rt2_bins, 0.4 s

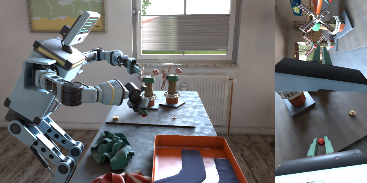R 629 -191 56, 27 58 -77, 93 -38 4, 23. L 574 222 217, 67 -68 -31, -9 34 -94, 9. Base. Camera 730 -1661 573, -9 96 -26, 100 9 -1

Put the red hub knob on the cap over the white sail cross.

0 123 138 146 99 93 156 255 151 115 129 110 179 138 254 128 128 128
